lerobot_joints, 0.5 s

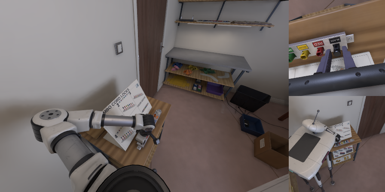R joints -47 95 111 142 110 82 35, 536 -75 50, 13 13 -98, -73 68 0, 28. Torso joints 681. Base. Camera 251 -21 680, 72 -19 -66, -25 -97 0
{"j1.pos": -46.6, "j2.pos": 95.3, "j3.pos": 110.9, "j4.pos": 141.9, "j5.pos": 110.0, "j6.pos": 81.6, "j7.pos": 34.9, "grip.pos": 25, "t1.pos": 681.2, "forward.pos": 0.0, "left.pos": 0.0, "turn_left.pos": 0.0}

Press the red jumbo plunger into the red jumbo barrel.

{"j1.pos": -50.4, "j2.pos": 100.4, "j3.pos": 100.5, "j4.pos": 142.4, "j5.pos": 99.0, "j6.pos": 82.8, "j7.pos": 40.1, "grip.pos": 25, "t1.pos": 681.3, "forward.pos": -0.1, "left.pos": -0.3, "turn_left.pos": 0.0}
